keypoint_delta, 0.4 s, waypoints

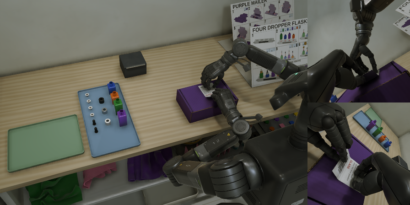R 288 948 985, -3 100 4, -94 -1 -35, 14, tips 15 32 124, 21 60 125, 4 61 125, -12 62 122, -28 64 109. L 302 930 917, -30 53 79, 18 85 -50, 0, tips 15 -36 126, 17 -53 125, 6 -44 68, -10 -41 61, -22 -41 55. Base. Camera 1838, 1 73 68, 100 -2 0

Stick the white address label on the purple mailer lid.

R500516501507499502499500498t501500500i500506501m500500500 L500500501503515491497486508t500514498i499485500m500500502r500500502l500500501 B500500500
